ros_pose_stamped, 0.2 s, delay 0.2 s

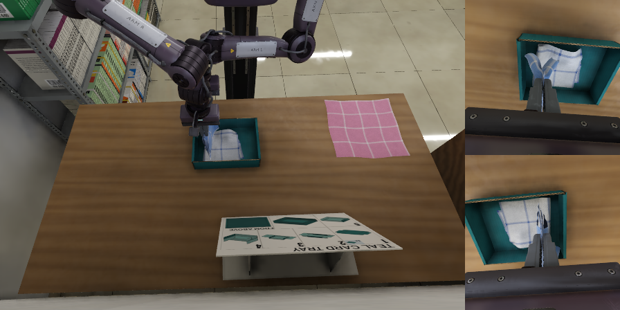R 448 -124 177, -4 0 -100, 3 -100 0, 3. L 351 -126 176, 17 1 -99, -3 100 1, 3. Base. Camera 902 -12 871, -47 -2 -88, -1 100 -2
right_pose: {position: {x: 0.4478, y: -0.1237, z: 0.1772}, orientation: {x: 1.000, y: 0.017, z: -0.018, w: 0.000}}
right_gripper: {position: 0.0029}
left_pose: {position: {x: 0.3513, y: -0.1264, z: 0.1760}, orientation: {x: -0.016, y: 0.996, z: 0.004, w: 0.084}}
left_gripper: {position: 0.0025}
base: {forward: 0.0000, left: 0.0000, turn_left: 0.000}

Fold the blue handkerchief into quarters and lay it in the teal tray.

right_pose: {position: {x: 0.4475, y: -0.1271, z: 0.1405}, orientation: {x: 1.000, y: 0.016, z: -0.017, w: 0.000}}
right_gripper: {position: 0.0025}
left_pose: {position: {x: 0.3502, y: -0.1300, z: 0.1394}, orientation: {x: -0.017, y: 0.996, z: 0.000, w: 0.087}}
left_gripper: {position: 0.0000}
